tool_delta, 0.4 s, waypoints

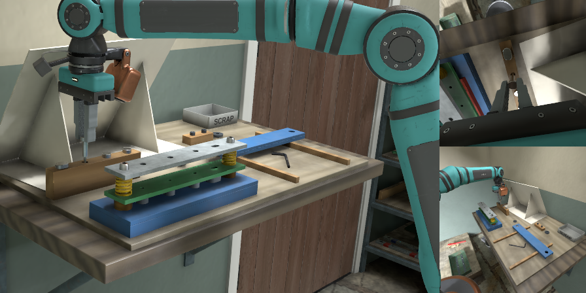R -229 369 1231, 0 100 0, -73 0 68, 17. Base. Camera 493, 2 29 96, 100 -7 0

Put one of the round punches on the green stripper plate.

R501461439500500497483 B500500500
